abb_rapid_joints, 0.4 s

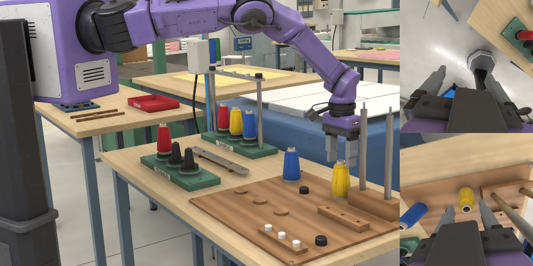R joints 108 57 19 61 -30 -59 22, 481 -596 103, -1 0 -100, -42 -91 1, 58. L joints 170 87 25 131 -34 -124 86, 360 330 364, 0 0 -100, 0 -100 0, 94. Torso joints 838. Base. Camera -784 -1088 534, 77 58 -25, 59 -81 -6
T_ROB_R: MoveAbsJ [107.6,57.4,18.9,60.8,-29.9,-59.5,21.6], vmax, fine, tool0;
T_ROB_R: g_MoveTo 58.4;
T_ROB_L: MoveAbsJ [170.3,86.7,25.4,131.3,-34.1,-123.6,86.4], vmax, fine, tool0;
T_ROB_L: g_MoveTo 94.0;
Set_torso [838.4];
Set_base [0.0,0.0,0.0];

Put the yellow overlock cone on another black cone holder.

T_ROB_R: MoveAbsJ [96.8,55.1,23.3,54.8,-25.6,-55.5,16.4], vmax, fine, tool0;
T_ROB_L: MoveAbsJ [170.4,87.0,25.4,131.4,-34.0,-123.9,86.6], vmax, fine, tool0;
Set_base [-0.2,0.0,0.0];
